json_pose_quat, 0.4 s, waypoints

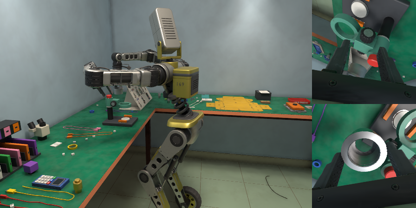R 452 -23 233, 1 0 -100, -88 48 -1, 72. L 400 160 226, -8 -55 -83, 93 25 -26, 47. Base. Camera -544 1287 540, 45 -85 -26, -89 -46 -1
{"right": {"position": [0.452, -0.023, 0.233], "rotation": [0.006, -0.510, 0.860, -0.002], "gripper": 0.072}, "left": {"position": [0.400, 0.160, 0.226], "rotation": [0.130, 0.555, 0.780, -0.258], "gripper": 0.047}, "base": [0.000, 0.000, 0.000]}

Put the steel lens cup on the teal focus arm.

{"right": {"position": [0.367, 0.038, 0.239], "rotation": [0.011, -0.538, 0.843, -0.002], "gripper": 0.062}, "left": {"position": [0.400, 0.160, 0.225]}}
